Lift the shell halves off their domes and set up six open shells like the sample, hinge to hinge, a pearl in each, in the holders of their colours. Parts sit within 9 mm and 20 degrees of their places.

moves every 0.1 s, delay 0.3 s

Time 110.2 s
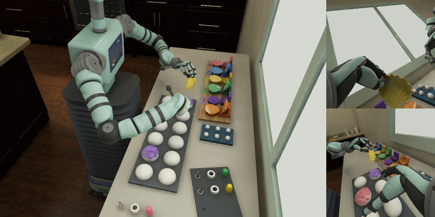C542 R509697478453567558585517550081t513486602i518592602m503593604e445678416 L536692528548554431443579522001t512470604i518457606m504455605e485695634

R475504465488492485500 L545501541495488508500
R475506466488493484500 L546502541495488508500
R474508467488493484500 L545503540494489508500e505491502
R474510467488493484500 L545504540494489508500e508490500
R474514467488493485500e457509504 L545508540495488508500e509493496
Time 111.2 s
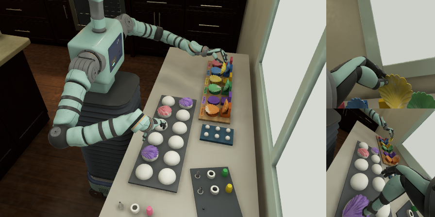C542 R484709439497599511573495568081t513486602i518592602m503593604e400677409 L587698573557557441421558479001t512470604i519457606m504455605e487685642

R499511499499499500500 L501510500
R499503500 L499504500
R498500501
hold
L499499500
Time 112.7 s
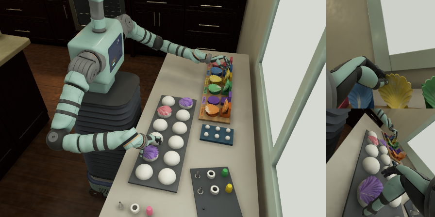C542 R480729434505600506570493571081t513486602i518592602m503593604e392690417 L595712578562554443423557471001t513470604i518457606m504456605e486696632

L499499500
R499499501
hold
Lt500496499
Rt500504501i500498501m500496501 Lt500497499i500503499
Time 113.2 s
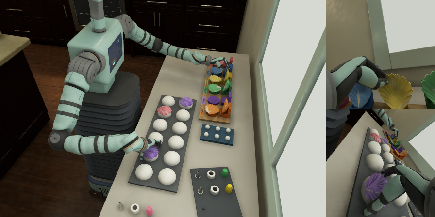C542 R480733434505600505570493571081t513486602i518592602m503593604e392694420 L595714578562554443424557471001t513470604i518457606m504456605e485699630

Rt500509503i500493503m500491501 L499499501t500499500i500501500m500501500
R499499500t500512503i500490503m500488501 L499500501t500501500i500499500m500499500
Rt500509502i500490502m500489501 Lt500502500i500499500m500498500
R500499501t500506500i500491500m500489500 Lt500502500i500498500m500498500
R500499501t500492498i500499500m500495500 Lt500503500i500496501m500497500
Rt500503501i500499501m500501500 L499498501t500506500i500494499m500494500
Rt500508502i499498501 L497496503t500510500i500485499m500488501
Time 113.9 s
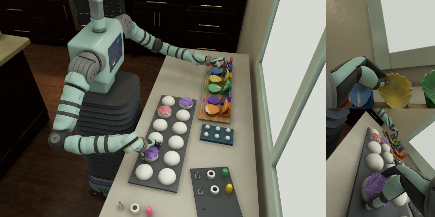C542 R480733434505600505570493571074t513496605i518583605m503581605e392694420 L595715578562554444424557471003t513471605i518457606m504455605e484700630

Ri499496501m500501500 L494493505t500512500i500482500m500486501
Rt500507501 L492492507t500508500i500485500m500489500
R499498501 L492493507t500503500
R499497501m500499500 L494494505
R500493501501500500500 L496493503
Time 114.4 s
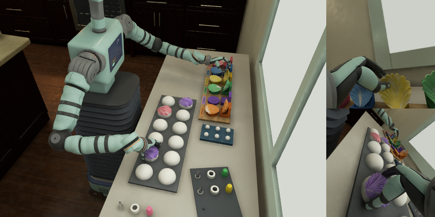C542 R480733434505600505570493571072t513495604i518581606m503579605e392694420 L594713579562554444424557471024t513481605i518445605m504444606e484699632

R501484504501501501500i500496500 L493488502502500498500
R504476508501503503500 L487482500505500496500e496491515
R510471519502506508500 L476481493513500492500e492493516
R517469530503509513500 L467483484521500488500
R521473535503512516500 L464486477526500485500
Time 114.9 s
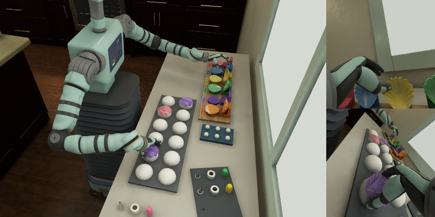C542 R481730435504600506570493571071t513496604i518581605m503579605e392692419 L590710581563554444424559471034t513484605i518437605m504438605e482697636

R522477538504513518500e550482488 L463491474528500483500
R522480539505513518500e552488495 L463495472528500483500
R522483539504513518500e553490500 L464496472528500483500
R522485539504513518500 L465497472529500483500
R522485539505513517500 L465499471529500483500e502504494
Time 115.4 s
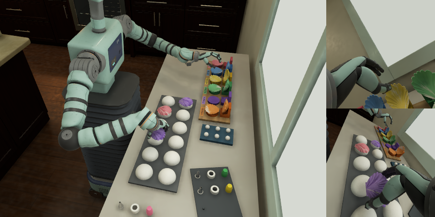C542 R490716451480597513582509557071t513497604i518581605m503579605e411681409 L574702573576555467441581499034t513484605i518437605m504438605e476697642

R522486539505513517500 L465500471528500483500e504503493
R522487539504513517500 L466500471528500483500e505504491
R521488539504513517500 L467501471528500484500e506504490
R521489538504513517500 L467502472528500484500e508504489
R520489537504513517500 L467502472528500483500
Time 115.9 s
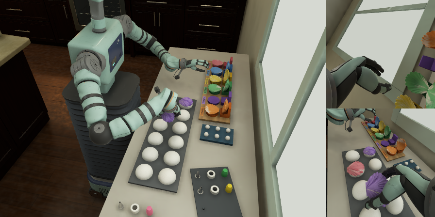C542 R502708472453584529586535537071t513497604i518581605m503579605e440676413 L555701558592538494469583545034t513484605i518437605m504438605e475700639

R520490538504512517500 L468502472528500483500
R520490537504512516500 L469502471528500484500
R519490537504513516500 L469503472528500485500e512501483
R519491537504513516500 L470502472528500484500
R519492536504513516500 L471502472527501484500
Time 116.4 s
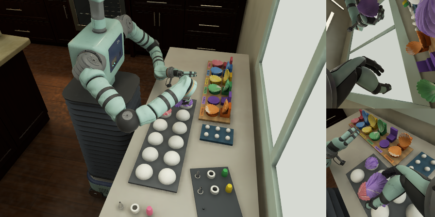C542 R512702492438564546578559522071t513497604i518581605m503579605e463671425 L538701544599509507489558581034t513484605i518437605m504438605e479703632

R517492535504512516500 L473503473526500485500
R516493532503511515500 L476502475524500486500
R513494526502509511500 L482500478520500489500e511499481
R509495519502507508500 L488500482514500492500e510498484
R504497510502505504500 L494499488508500495500
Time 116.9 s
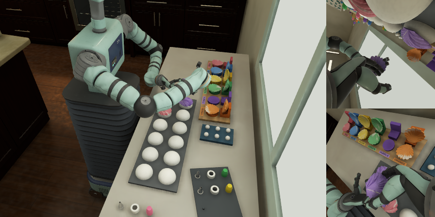C542 R525697515434536566556582511071t513497604i518581605m503579605e478667441 L520703527596472502500506600034t513484605i518437605m504438605e484705622

R500498504501502501500 L499498493
hold
hold
hold
L505496500500501500500t500494500i500505500m500505500
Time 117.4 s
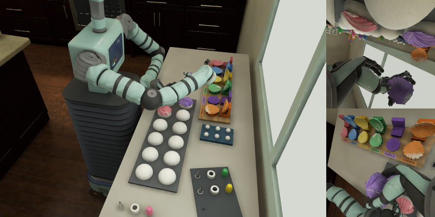C542 R530695524438524574545589508071t513497605i518581605m503579605e483666449 L515703519591459494499483599034t513484605i518437605m504438605e487705614

L511492498
L515489497499501500500t500494500i500505500
L517488497499502500500t500495500i500505500m500505500
L514490498t500495500i500505500m500505500
L508494499t500496500i500505500m500505500
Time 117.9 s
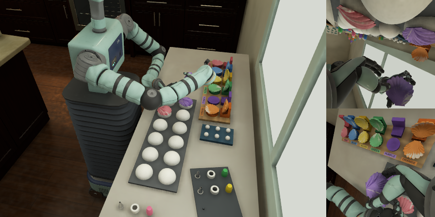C542 R530695524438524574545589508071t513497605i518581605m503579605e483666449 L518701518591459493500483599027t513480605i518441605m504441605e489703614

L503497500t500495500i500505500m500505500
Lt500495500i500505500m500505500
Lt500495500i500506500m500505500
Lt500495500i500506500m500505500
Lt500495500i500506500m500505500
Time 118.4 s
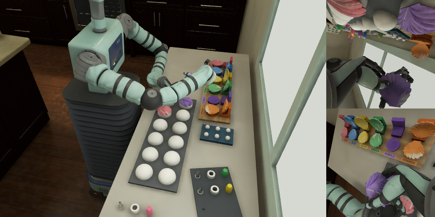C542 R530695524438524574545589508071t513497605i518581605m503579605e483667449 L524698517591459492501484599013t513474605i518448605m504448605e493700614

Lt500494500i500506500m500505500
Lt500498499i500503499m500500499
Lt500495498i499504498m500501499
Rt500503501i500497501 Li499503498
R499498499t500501500i500499500 Li500501499
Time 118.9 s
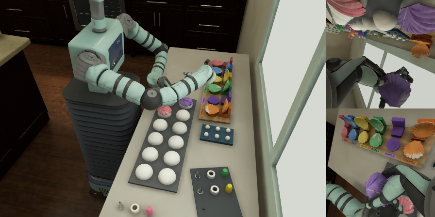C542 R530695524438524575545589508071t513497605i518581605m503579605e483666449 L524698517591459492501484599001t513468605i518454606m504454606e493700614

Rt499500500i500501500m500501500 Li500501499
Rt500499500i500501500m500502500
Rt500498500i500502500m500503500
R500498498t500498500i500502500m500503500 L498498501
R502497496t500495499i500504500m500507500 L498499502500500501500
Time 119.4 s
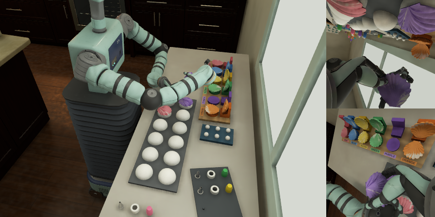C542 R530695524438524574545589508072t513496604i518582605m503579605e483666449 L524698517591459492501484599001t513469605i518456606m504455605e493700614

R505493489499501498500t500491496i500509497m500511498 L498501504503500504500
R507487480498501496500t500494497 L500502507506499507500
R505482473497502494500t500497498i500504498 L507502507511499513500e509486507
R502478471496503492500 L512503506516498518500e516479505
R500477472496504492500 L514504505517498520500e518477501
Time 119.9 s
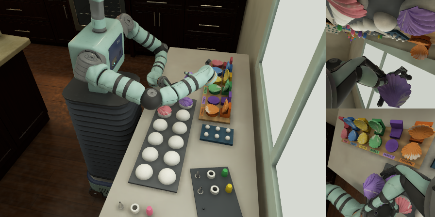C542 R531693521439526575546589507081t513490603i518588604m503587605e482665448 L524698518592462491502482598001t512469605i518456606m504455605e492700616

R498478473496504492500 L515504504517498520500
R496478475496503491500e488492480 L517504504518498521500
R496478476496503491500 L517505503518498521500
R496478476496503492500 L518505502518498521500
R495478476496503491500 L519505502519498522500
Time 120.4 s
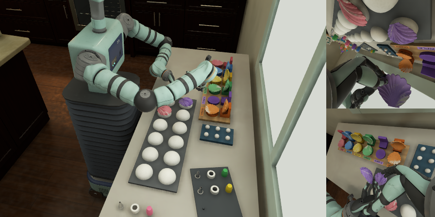C542 R533683506448539576558581498081t513487601i518592602m503592604e477658437 L531702521599495488509457590001t512469605i518456606m504455605e500689617

R494477476496503491500 L519506502519498523500
R494477475496504491500 L519507502519497524500
R494477475496504491500 L521507502520497524500t502494498i500500499
R494476475495504490500 L522508501520498524500
R494477476495504490500 L521510501519498524500
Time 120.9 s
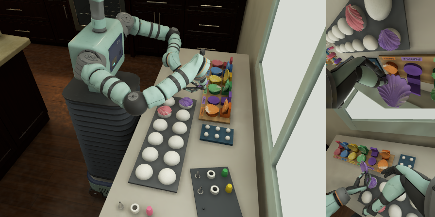C542 R532672492461553575571569487081t513487601i518592602m503592604e469652426 L542707522593537498528434570001t512469605i518457606m504455605e511671610

R494478477496504491500 L520511501519497523500
R494480480496503492500 L519513501517498520500
R494483483496502493500 L516514501514498517500
R495488490498502495500 L510515502510498511500
R497492496499501497500 L504514502505499505500
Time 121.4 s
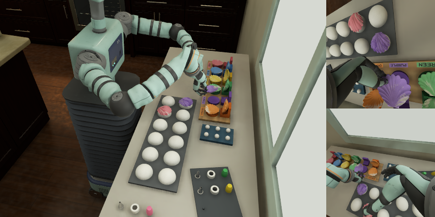C542 R529660478479565573581554476081t513487601i518592602m503592604e458645417 L554714523568570523556431545001t513469605i518456606m504455605e515659589

R499495500 L501510502502500502500
L500504502
R499499502
hold
L498499501
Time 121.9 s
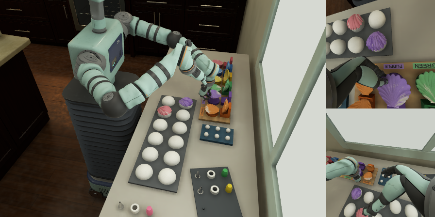C542 R528655472486570570584546471081t513487601i518592602m503592604e454642414 L559722523553577536569436535001t513469605i518457606m504455605e511662571

hold
hold
L499498502
R499498503 L499498503
L498498503
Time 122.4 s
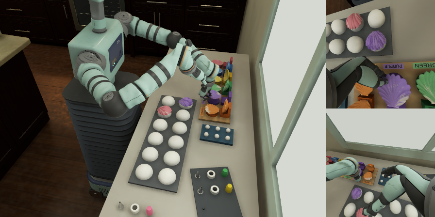C542 R528655472486570570584546471081t513487601i518592602m503592604e453642414 L559723523553576536568436535001t513469605i518457606m504455605e511662571

hold
L499498502
hold
hold
L498502501500498499500
L498507501500496497500
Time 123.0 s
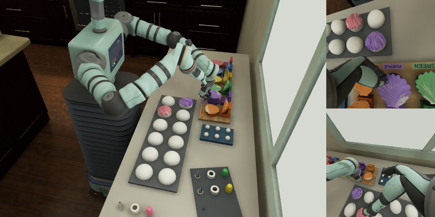C542 R528655472486570570584546471081t513487601i518592602m503592604e454642414 L559723524553577536568436535001t513469605i518457606m504455605e511662572

L498512501500495496500
L498514501501495497500
L498510501501497498500
L499505501
L499501501
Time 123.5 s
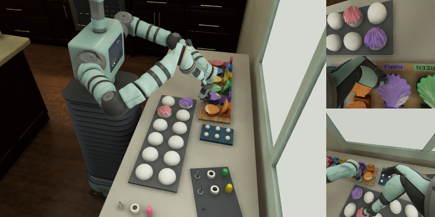C542 R528655472486570570584546471081t513487601i518592602m503592604e454642414 L559727524554574540563433539001t513469605i518457606m504455605e511664572

hold
R499498502
hold
hold
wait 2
L498498501
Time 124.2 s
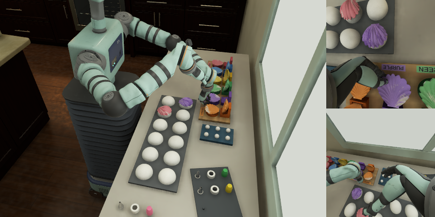C542 R528655472486570570584546471081t513487601i518592602m503592604e454642414 L559730524554573541562432539001t513469605i518457606m504455605e510666570

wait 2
L499499501t502496499
Lt501498500
Lt500501500i500499500m500499500
Lt500501500i500498501m500498500
L500498502t500501499i500497501m500497500
L500497503t500502499i500496501m500497500
L498496501t500505499i500492500m500494500
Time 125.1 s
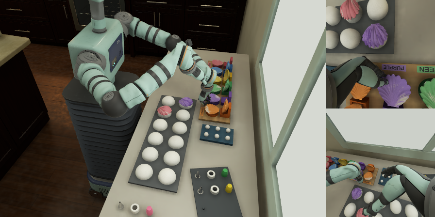C542 R528655472486570570584546471081t513487601i518592602m503592604e454642414 L559730523554573541562432539002t513471605i517457606m504455605e510666570

L495495499t500510500i500490499m500489500
L491495496t500513500i500484500m500486500
L489494494t500509500i500486499m500490500
L492494496t500504500
L496493500499500500500i500497499
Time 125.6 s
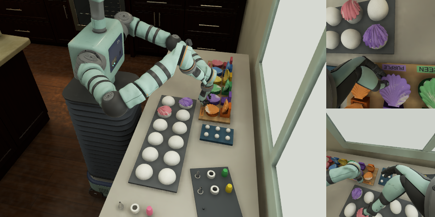C542 R528655473486570570584546471081t513487601i518592602m503592604e454642414 L558729523554573541562432539014t512476604i517451606m504447605e510665570

R498500503500499499500 L496484501498500501500
R497503505499495498500 L494474502496500501500
R493511509499486493500 L488466504490500504500
R488520514498478489500e499529499 L481461507483500507500
R486524517498473487500 L478466509480499508500
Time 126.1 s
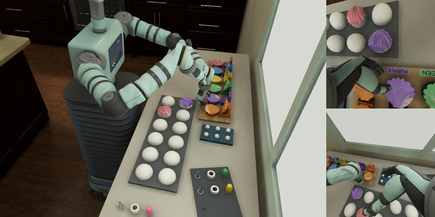C542 R528655473486570570585545472081t513487601i518592602m503592604e454642414 L555725521554574540562433540034t512484605i517437605m504438605e511663572

R485525518498471486500 L478473510479499508500
R485526517498471485500 L479478510478499508500
R485527517498471485500 L479481510477499509500
R485527517498471486500 L479483510477500509500
R485526517498471486500 L479485510478500509500e488516538
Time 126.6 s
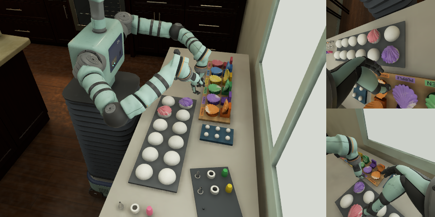C542 R522667479474576559596526509081t513487601i518592602m503592604e453656414 L545708523545588515568455558034t512484605i517437605m504437605e515659594

R484527517498471486500 L479487510478500509500
R483527517498471486500e503531515 L479488510477499508500
R483528518498470486500e504530517 L479488509477499508500
R484528518498470485500e503526517 L479489509478500509500
R484528516497471485500e502524517 L479490509477500509500
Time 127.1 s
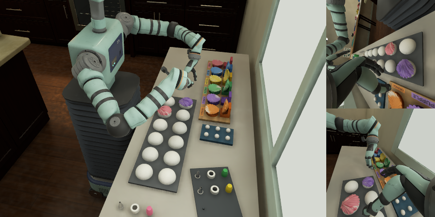C542 R514683488469587539580502560081t513487601i518592602m503592604e453673418 L533699527530592477572494569034t512484605i517437605m504437605e510667617

R483529516497471485500 L478490507477500509500
R482530517498470486500 L478491507477500508500
R483531516498471486500 L478492506477499508500
R484531515498472486500 L478493504478499508500
R485530514498474487500 L480494502480500507500
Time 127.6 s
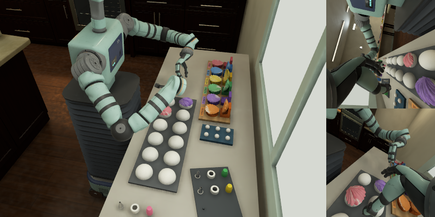C542 R506698496477595521539489591081t513487601i518592602m503592604e454689427 L523693530518580443569530565034t512484605i517437605m504437605e497682631

R489525510498482491500 L485495498486500505500
R493519505499490495500e495513511 L490496495492500503500
R497511501500496497500 L494498496496500502500
R498504500500499499500 L497499497
R499500500
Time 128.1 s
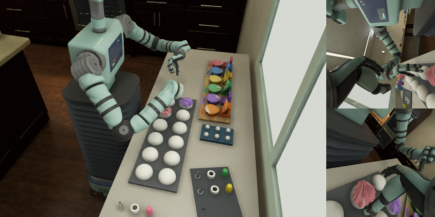C542 R498717504495599509483490598081t513487601i518592602m503592604e453698436 L511688532509553416562563547034t512484605i517437605m504437605e482699633

hold
hold
hold
hold
R499498499 L499499499
R499499498
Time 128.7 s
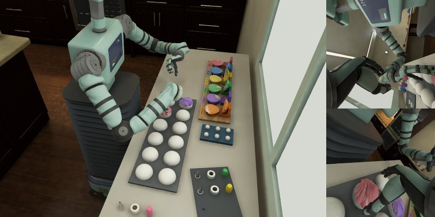C542 R497721505497600509479491597081t513487601i518592602m503592604e451701438 L509688530508550414561566544034t512484605i517437605m504437605e481701632

R499499498 L499499499
hold
hold
R498502500
R498507500
R499515500500500501500
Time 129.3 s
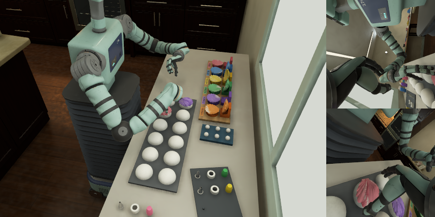C542 R497721504497600509479491597081t513487601i518592602m503592604e451701437 L509688530508550414561566544034t512484605i517437605m504437605e481701632

R499520501
R499518501
R499515500499500500500
R499509500
R498503500
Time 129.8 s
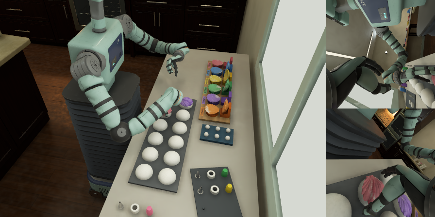C542 R497729504496600509479490597081t513487601i518592602m503592604e449704439 L509688530508550414561566544034t512484605i517437605m504437605e481701632

R498500500
R499499500
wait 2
R499499500t500503502i499496502m501495502
R499500500t500509503i499491503m501490502
Rt500510503i500490503m500489502
Rt500510501i500492501m500489500
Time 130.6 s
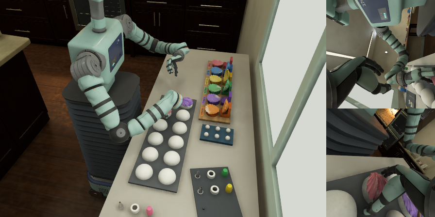C542 R497732504496600508479491597081t513487601i518592602m503592604e447705440 L509688530508550414561566544034t512484605i517437605m504437605e481701632

Rt500505501i500491501m500489500
Rt500497499i500499500m500501500
Rt500506501i500499500m500502500
hold
Rt500509502m500499500
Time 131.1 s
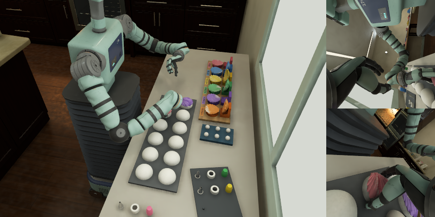C542 R497733504496600508479491597071t513496604i518581605m503579605e447706440 L509688530508550414561566544034t512484605i517437605m504437605e481701632

Rt500506501i500497501
R499497500t499504501i500496501m500497500
R499494500i500495501
R499487500501499499500
R500478501502497497500e506495498
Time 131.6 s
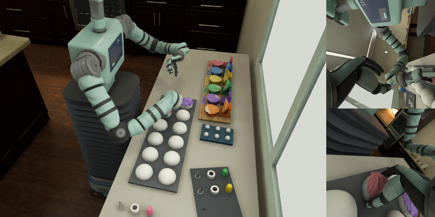C542 R497733504496600508479491597071t513498605i518582605m503581605e447706440 L509688530508550414561566544034t512484605i517437605m504437605e481701632

R502470503505491490500e507496500
R504467505508485483500t501506501i500497501m500498500
R506471506510483479500
R507478507510481477500
R506483507510481477500
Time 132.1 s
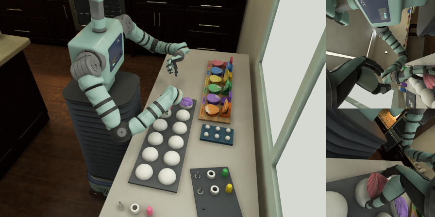C542 R498724505503599512471489595072t512497605i518581605m503581605e449704439 L509688530508550414561566544034t512484605i517437605m504437605e481701632

R507485506511481477500
R507487506511481477500e499511515
R507489506510481477500e499510517
R508490506510481477500e501508516 L498498500
R508490506510481477500
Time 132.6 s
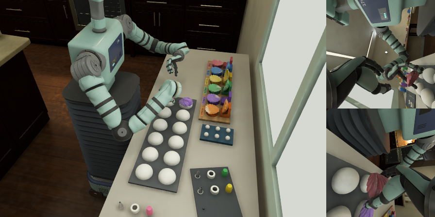C542 R503712509535586538436493576072t513497605i518582606m503581605e450706443 L509688530508550414561566544034t512484605i517437605m504437605e481701632

R508491507510481477500
R509492507511481477500
R509493506511482478500
R509493506510482478500
R509493506509482478500
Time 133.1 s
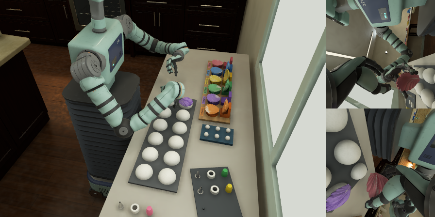C542 R509706514547556568414515548072t513497605i518582606m503581605e451710451 L509688530508550414561566544034t512484605i517437605m504437605e481701632

R508494506509484480500
R506495505507488484500
R504496504505491488500e507496503
R502497502503495493500e505496499
R500498500501498497500
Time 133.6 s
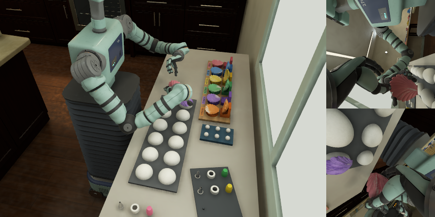C542 R514702518536523591413545523072t513497605i518582606m503581605e455710458 L509688530508550414561566544034t512484605i517437605m504437605e481701632

hold
hold
R499498500500500500500i499496500 L499500494502499499500t500494500i500504500m500505500
L499503488505497499500
L499506483506496500500t500494500i500505500
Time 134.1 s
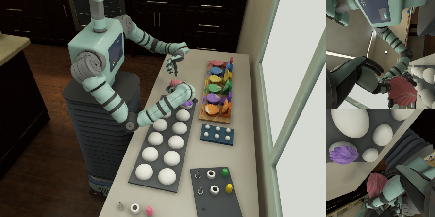C542 R515701519529514595418554517072t513497605i518582606m503581605e457709459 L509688530508550414561566544034t512484605i517437605m504437605e481701632

R499499499 L499507481507497500500t500495500i500505500m500505500
L499506485505498499500t500496500i500504500
L500503491t500496500i500505500m500505500
L499501496t500495500i500505500m500505500
Li500505500m500505500
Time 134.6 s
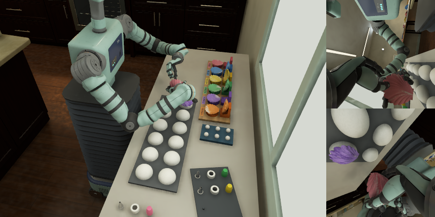C542 R515701520529514595418554517071t513497605i517582605m503580605e457709459 L509691523512558419559562553022t512478605i517443605m504443605e485700629

Lt500495500i500505500m500505500
Lt500495500i500505500m500505500
Lt500495500i500505500m500505500
Lt500495500i500505500m500505500
Li500501500m500505500
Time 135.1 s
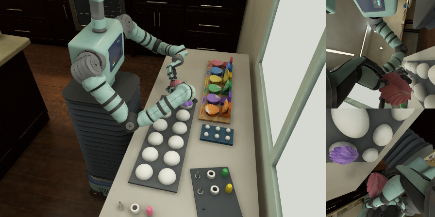C542 R515701519529514595418554517071t513497605i517582605m503580605e457709459 L510693521513559420559560554009t513471605i517450605m504450605e486700628

Lt500496498i500503498m500501499
Rt500504500i500497501m500499500 Lt500495498
Rt500501500i500499500
R498498499t500499500i500501500m500501500
Rt500498500m500502500
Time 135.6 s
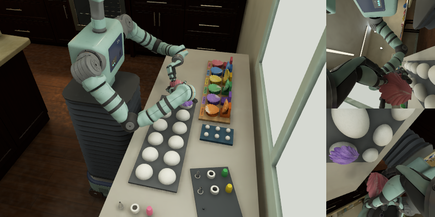C542 R515701519529514595418554517071t514497605i517582605m503580605e457709459 L510693521513559420559560554001t513468605i518453606m503455606e486700628

Rt500498500i500502500m500502500
R499499498t500498500i500502500m500503500 L499498501
R498498495t500495499i500505500m500506500 L501498503500499500500
R496496489499502502500t499492497i500508497m500510498 L507499511501496500500
R495495485496504506500i500506498 L514499521501493500500
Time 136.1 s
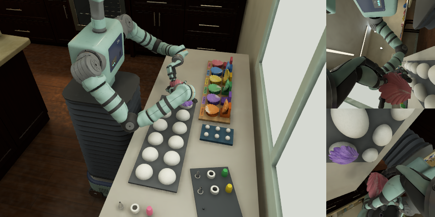C542 R515701519529514595418554517076t514495604i518584605m503582605e457709459 L510693521513559420559560554001t513467605i518453605m503454605e486700628

R497495488492507510500 L524498532500487500500
R500494493490510513500 L533498540501482499500
R503494498489511515500 L537499543501479499500e483490527
R504496501488511516500 L539500542501478499500
R504497502488511516500 L539500542501478499500
